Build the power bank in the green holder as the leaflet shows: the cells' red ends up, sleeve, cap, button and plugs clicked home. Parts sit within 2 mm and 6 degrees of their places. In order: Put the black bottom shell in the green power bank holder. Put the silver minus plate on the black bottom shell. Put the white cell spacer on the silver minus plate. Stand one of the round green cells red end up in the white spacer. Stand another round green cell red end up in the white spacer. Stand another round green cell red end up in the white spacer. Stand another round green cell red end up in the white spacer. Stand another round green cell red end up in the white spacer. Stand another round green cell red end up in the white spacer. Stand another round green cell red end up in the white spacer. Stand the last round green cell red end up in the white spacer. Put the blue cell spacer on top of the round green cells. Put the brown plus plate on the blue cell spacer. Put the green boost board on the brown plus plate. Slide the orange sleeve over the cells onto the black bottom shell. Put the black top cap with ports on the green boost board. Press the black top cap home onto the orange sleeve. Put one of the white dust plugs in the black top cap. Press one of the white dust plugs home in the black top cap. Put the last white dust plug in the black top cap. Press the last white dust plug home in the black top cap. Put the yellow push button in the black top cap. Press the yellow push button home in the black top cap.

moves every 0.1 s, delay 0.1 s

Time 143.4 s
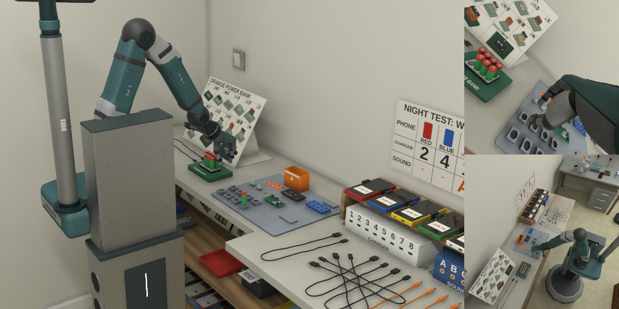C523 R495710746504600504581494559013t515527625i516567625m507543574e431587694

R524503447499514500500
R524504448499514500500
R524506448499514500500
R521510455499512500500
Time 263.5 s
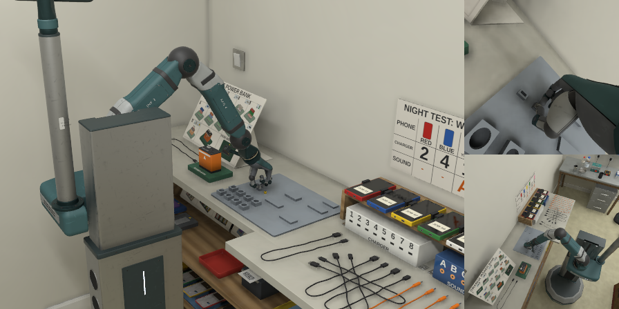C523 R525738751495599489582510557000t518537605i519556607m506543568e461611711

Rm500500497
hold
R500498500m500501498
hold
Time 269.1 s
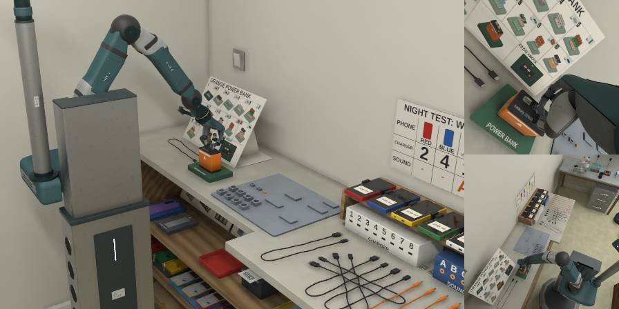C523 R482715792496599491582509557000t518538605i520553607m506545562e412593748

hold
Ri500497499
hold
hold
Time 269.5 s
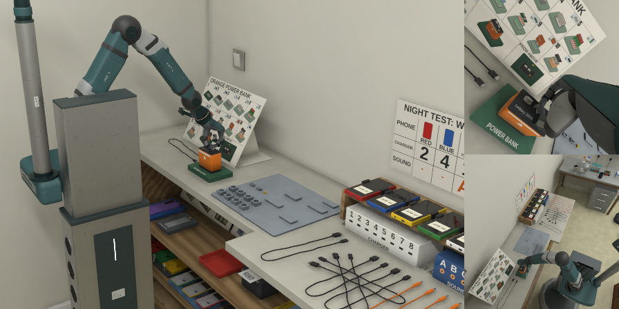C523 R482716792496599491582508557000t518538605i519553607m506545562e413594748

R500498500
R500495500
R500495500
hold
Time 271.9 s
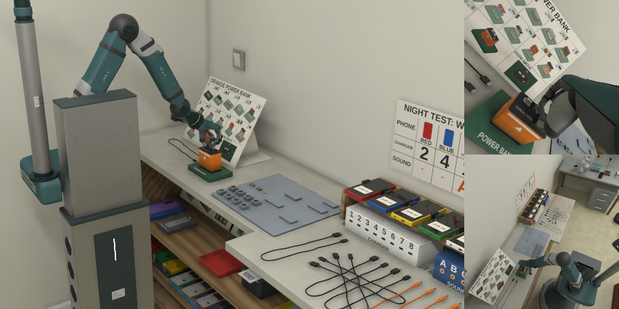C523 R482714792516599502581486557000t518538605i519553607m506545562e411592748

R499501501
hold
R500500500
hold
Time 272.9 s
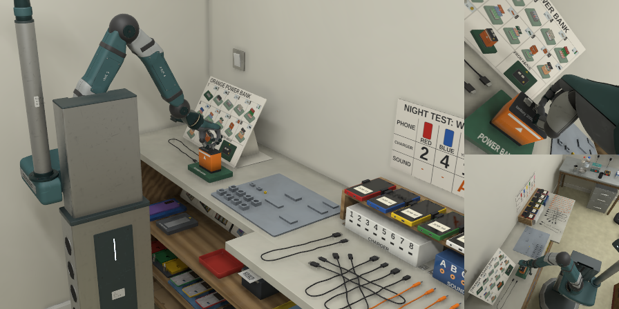C523 R482714792517599503581484556000t518538605i519553607m506545562e411592748

R500500499502501499500
R500500499
R501500500501501500500
R501501500501501500500
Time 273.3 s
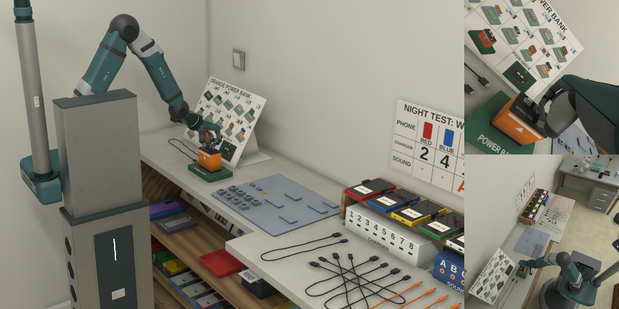C523 R482715792518598505582483555000t518538605i519553607m506545562e411593748

R500501500501501499500
R500502500
R500504500
hold
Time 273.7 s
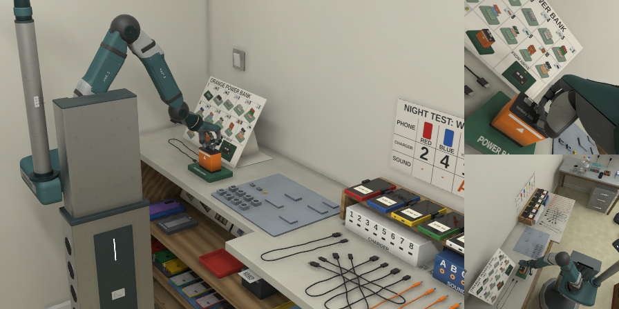C523 R482715792518598506582481554000t518538605i519553607m506545562e412593748

hold
hold
Rt500502499i500498499
Rt500499500i500499500
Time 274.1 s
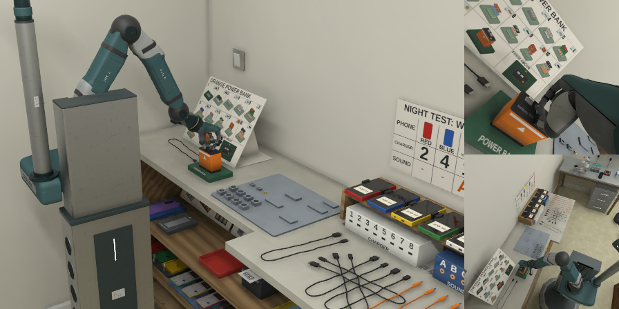C523 R482716792518598506582481554000t518538605i519553607m506545562e412593748

Rt500498500i500502500
Rt500495502i499505500
Rt500493502i499509500m500500502
Rt500495501m500499506
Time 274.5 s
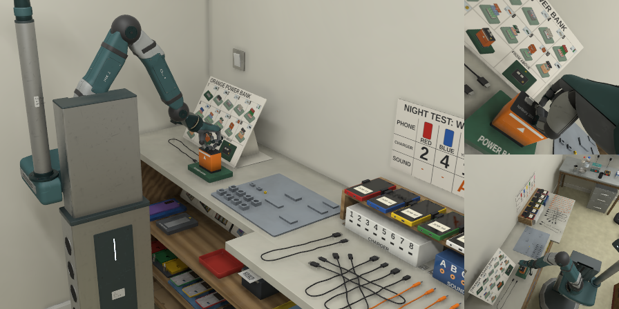C523 R482716792518598506582481554000t518536606i519555608m506545562e412593748

Rt500499499m500500507
Rt500501499m500500506
R500497500m500500505
R500492500m500500502
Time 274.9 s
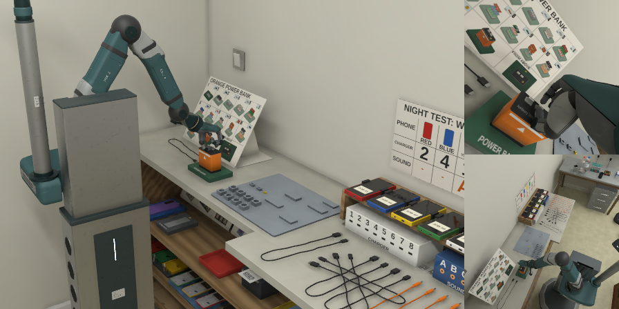C523 R482716792518598506582481554006t518532606i518562608m506545570e412593748

R499491500m500500502
R499495500m500500502
R500498500m500499503
Rm500500501
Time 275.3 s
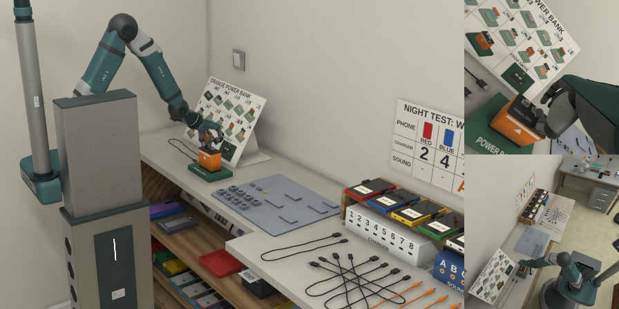C523 R482713792518598506582481554006t518532606i518562608m506544573e410592747

Rm500500501
Rt500505500i500495500
hold
Ri501495500
Ri501495500
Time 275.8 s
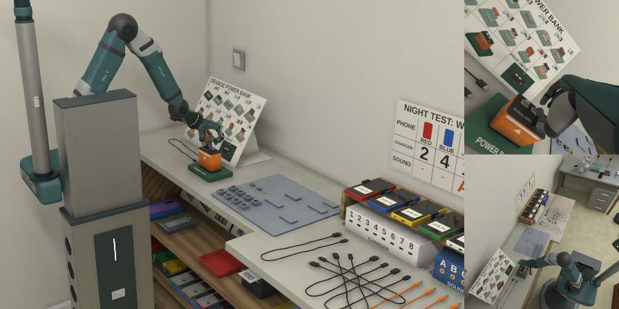C523 R482713792518598506582481554001t518535606i518559608m507544574e410592747

Ri501495500
Rt500496500i500495500
Rt500500499i500498498
Rt501507496i501493495m500500498
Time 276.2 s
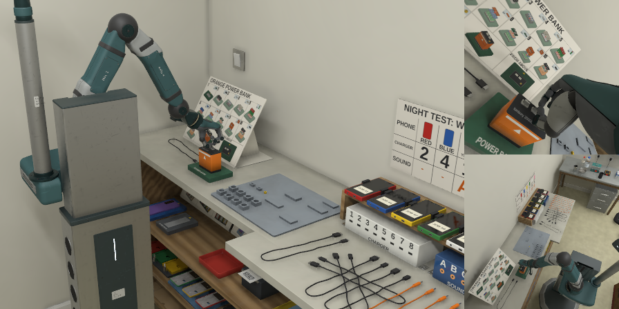C523 R482713792518598506582481554000t518536606i519553608m507544574e410592747

Rt500504500i500498500m500499500
Rt500503502
Rt500503502m500500501
Rt500504500
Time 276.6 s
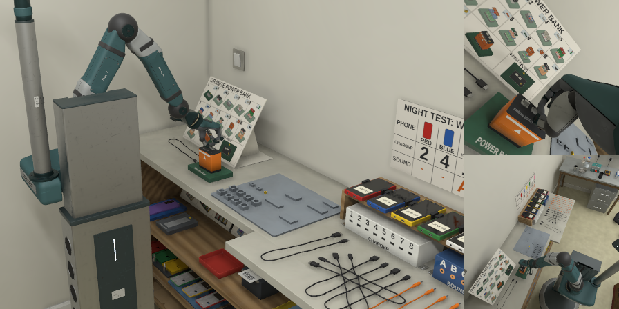C523 R482713792518598506582481554000t518539607i519551608m507543574e410592747

Rt500502498i500497498m500500499
R500502499i501497498m500500497
R500505498500501500500
R500507498t501502499m500500497
R500506499i500498499m500500497
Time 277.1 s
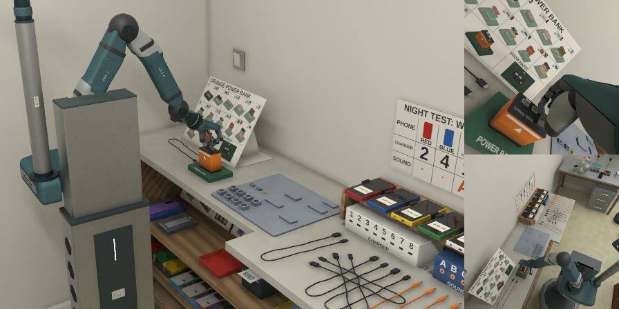C523 R482714792518598506582482554000t517539606i520551608m507543572e411592747

R499507499t501509496i501492496
R500509499t503516491i503486491m500500498
R500509499t503520488i504483488m500500497
Rt503519488
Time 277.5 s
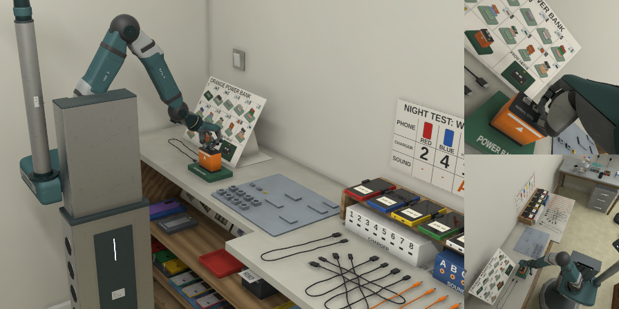C523 R482715792519598506583481553000t518540605i520550606m507543569e412593748

R500509499m500500497
Rm500500497
hold
R500504499t503517490i503485490m500500499
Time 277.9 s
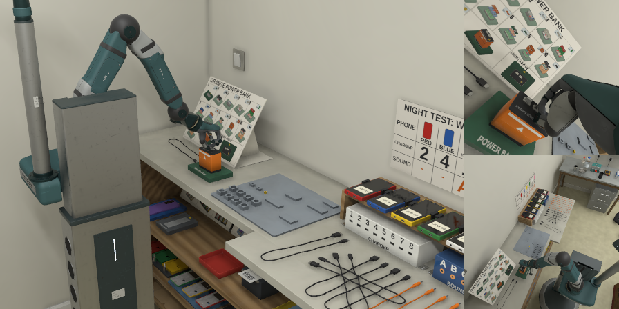C523 R482715792519598507583481553000t517541605i520551606m507544564e412593748

R500496499t501507496i501495497m500501503
R500488499t500496500i499507500m500498506
R500480499t500491501i498511501m499500508
R500482499500500500500
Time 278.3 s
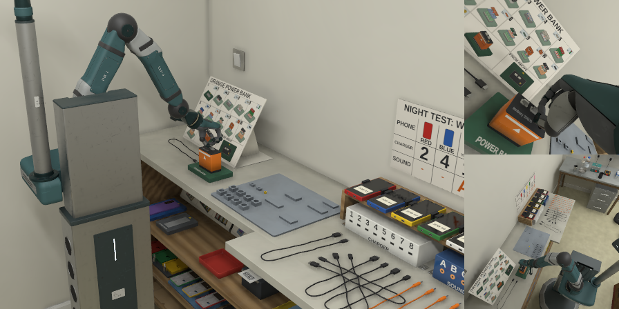C523 R482712792518598506583482553000t517540605i519554606m507543568e410592747

R500491500m500501504
Rm500500502
R500500500m500500502
hold
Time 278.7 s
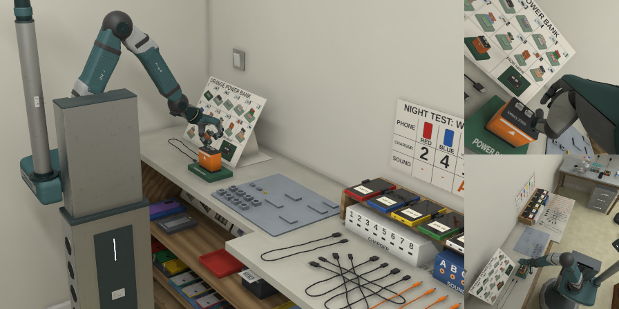C523 R482708792518598506583482553005t517532606i518561608m506543573e406589745

B496500500
B485500500
R501500499 B470500500
B457500500
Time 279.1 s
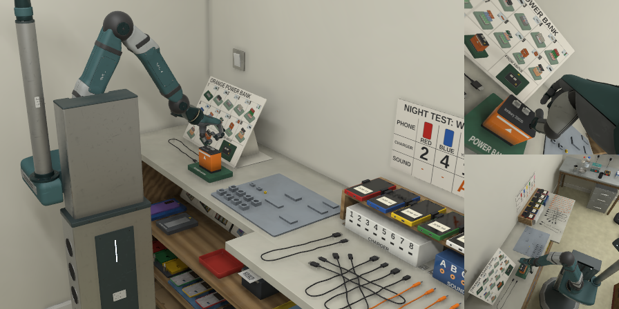C523 R484708788518598506583482553006t517532606i518562608m506543574e408589742

B448500500
B443500499
B445500499
B453500500
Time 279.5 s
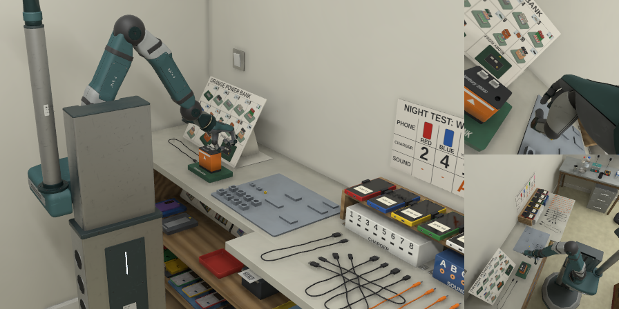C523 R496708769518598506583482553006t517532606i518562608m506543574e419589725

B464500500
B479500500
hold
hold
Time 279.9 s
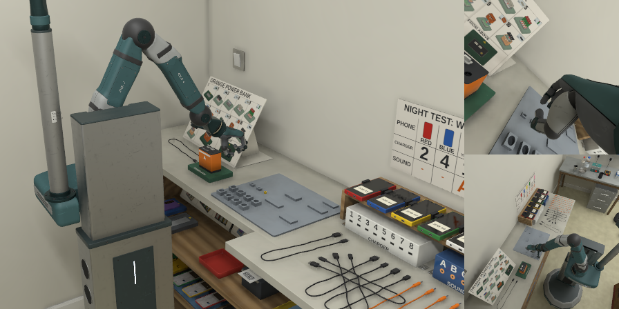C523 R504708757518598506583482553006t517532606i518562608m506543574e428589711

hold
hold
hold
hold
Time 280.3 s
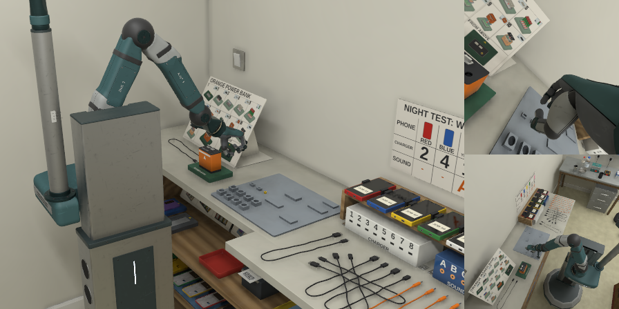C523 R503708758518598506583482553006t517532606i518562608m506543574e428589711

R508507495500502502500
R518515489499505503500
R527523485499507505500
R531527482499508506500
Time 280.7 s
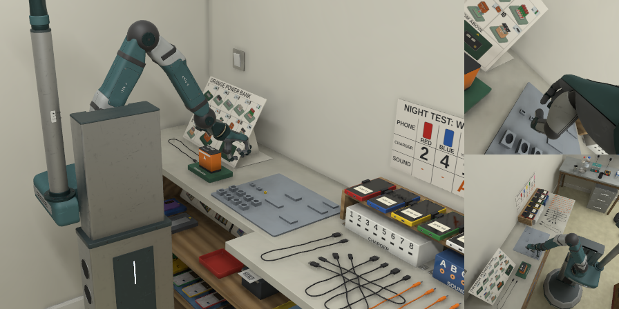C523 R508712755515599504586485549006t517532606i518562608m506543574e432591712

R533528480499509506500
R534529479499509506500
R534529479499508506500
R532528480499507506500
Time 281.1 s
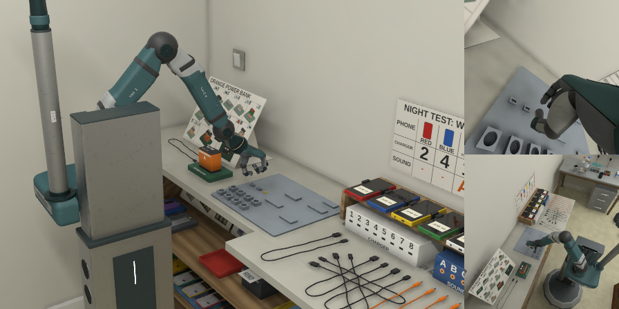C523 R520723748507600502592493539006t517532606i518562608m506543574e445600713

R523525485499505504500
R513521490500503502500
R506512495
hold
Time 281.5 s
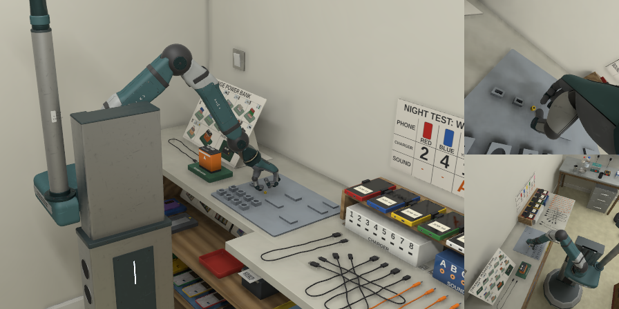C523 R530735742499600500595500531006t517532606i518562608m506543574e456610713

R500500499500500500500
hold
hold
R500503503500499499500
R499507506500498499500
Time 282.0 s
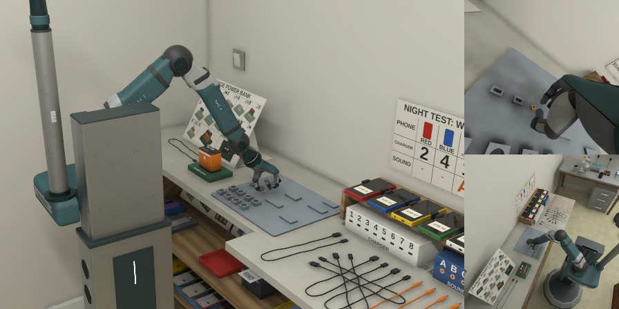C523 R530736742500600500595500531006t517532606i518562608m506543574e457610713

R499508505
R500506502
R500504500
hold
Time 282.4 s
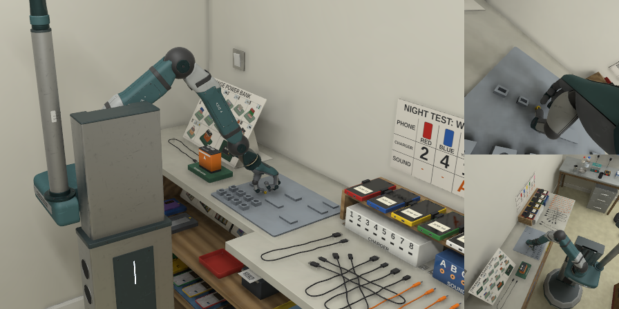C523 R530738743500600500595500533006t517532606i518562608m506543574e458612714

hold
hold
Rt500505500i500495500
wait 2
Ri500495500
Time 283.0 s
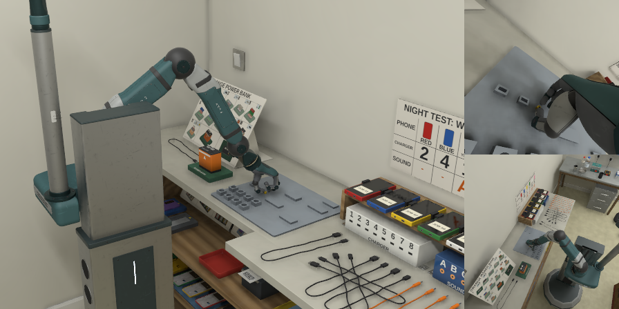C523 R530739743500600500595500533001t517535606i518558608m506543574e458613715

Rt500501500i500495500
Rt500497500i500499500
Rt500500498i500499498m500500499
Rt501502498i501498498m500500497
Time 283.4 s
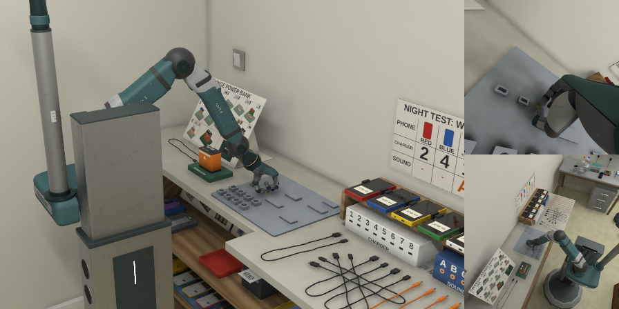C523 R530739743501600500595499533000t517536607i519555609m506543574e458613715

Rt501504498i501496498
Rm500500497
Rt500503499m500500497
Rm500500497
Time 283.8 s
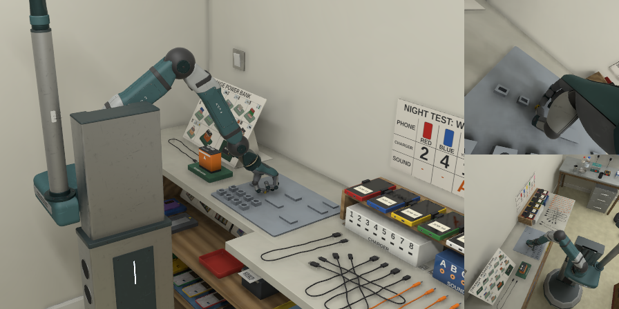C523 R530739743500600500595500533000t518536606i519555607m506543572e458613715

Rm500500497
R499497500m500500497
R499492500
R496485503500499500500m500500497
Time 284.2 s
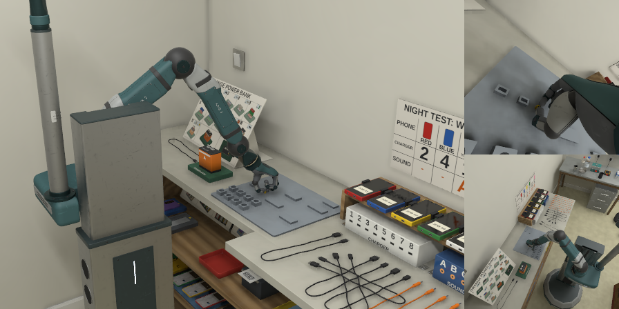C523 R530739743500600500595500533000t518535606i519555608m506544568e458612714

R490478509500497500500
R480474517500495500500
R470476525500493501500
R464479530500492501500
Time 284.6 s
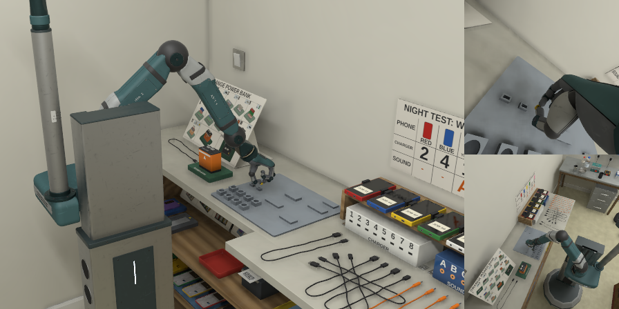C523 R526730747501600500593499536000t518535606i519555608m506544565e452606715

R461482533500491500500
R460484534500490500500
R460484535500489501500
R460484536500489501500
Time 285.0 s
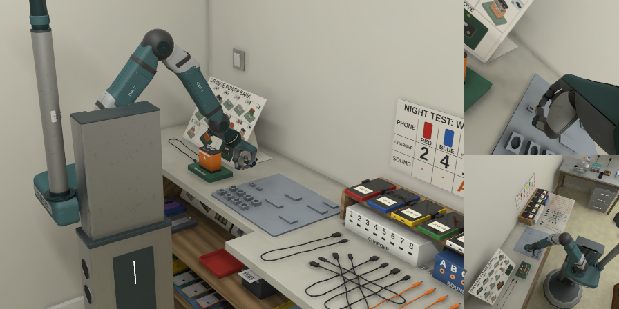C523 R510722760501600500587499549000t518535606i519555608m506544565e440598718

R459485536500489501500
R459484536500489501500
R459484535500489501500
R464490531500490500500
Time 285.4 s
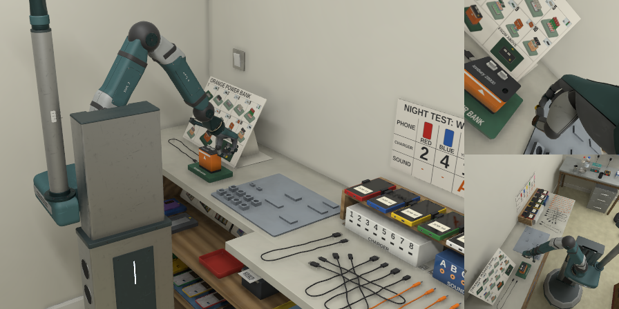C523 R495716772500600500580500561000t518535606i519555608m506544565e430593720

R473501523500493500500
R484506515500496501500
hold
hold
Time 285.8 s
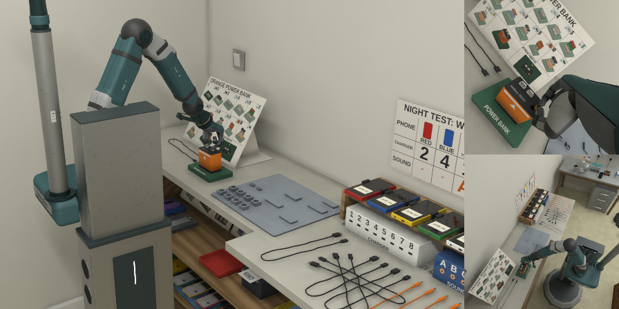C523 R482713783500600500571500571000t518535606i519555608m506544565e425592722

R498500501
hold
hold
R500503501501500499500
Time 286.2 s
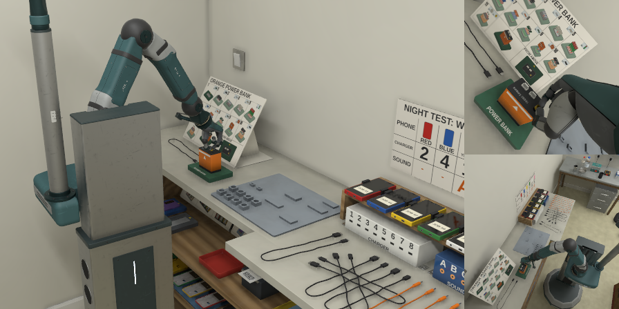C523 R481714784500600500571500571000t518535606i519555608m506544565e425592722

R500505501
R500506501
R500505501
hold
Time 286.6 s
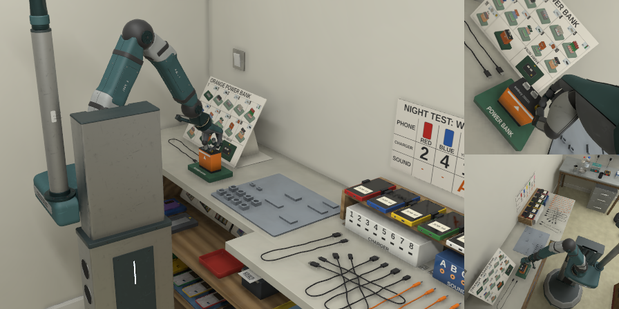C523 R481715784500600501571499571000t518535606i519555608m506544565e426593723

hold
R500502500
hold
hold
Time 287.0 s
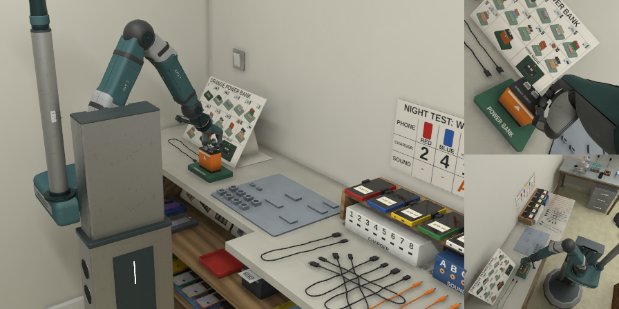C523 R481716785501600501571499571000t517535606i519555607m506544565e426593724

R500498500
R500495500
R500495500
hold
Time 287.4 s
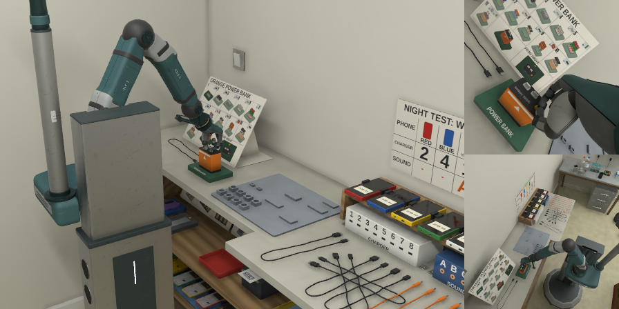C523 R481715785500600501571499571000t517535606i519555607m506544565e426593723

hold
hold
R500503499
R501506498499500500500
R501505499
